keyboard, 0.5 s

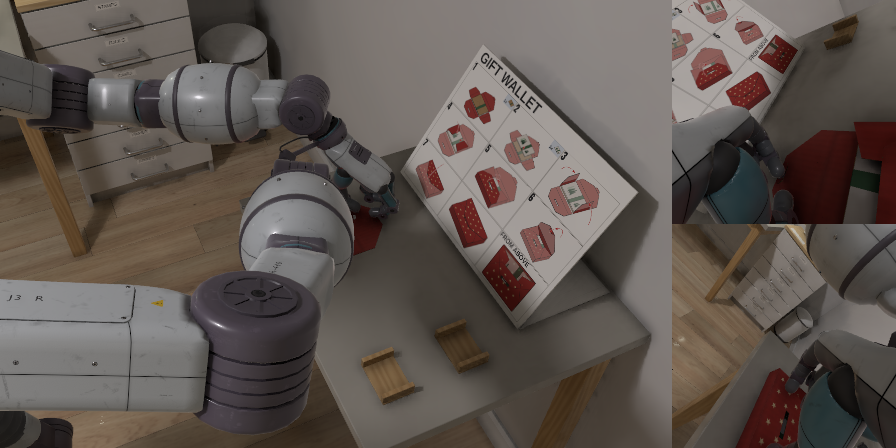R -68 958 878, 23 97 11, -43 0 91, 42, tips 20 15 150, 22 101 152, 9 54 93. L 61 997 957, 5 100 4, -94 3 34, 7, tips 24 -38 133, 27 -76 134, 9 -54 93. Camera 1820, 0 73 68, 100 0 0

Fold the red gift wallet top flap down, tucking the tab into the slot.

R> thumb 0 -1 0 L> d1 r8 i1 j2 x1 thumb 0 -1 0 index -1 -1 1
